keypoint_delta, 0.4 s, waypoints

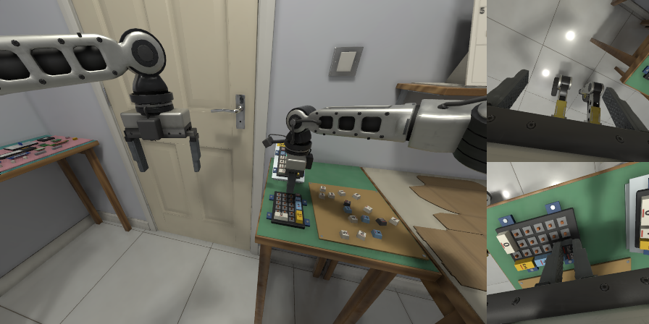R 146 310 405, 0 100 0, 26 0 96, 15. L -165 183 316, 0 100 0, 100 0 0, 110. Base. Camera 355, 0 48 88, 100 0 0

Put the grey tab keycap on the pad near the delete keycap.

R488505503505500514495500484 L500500500 B500500500
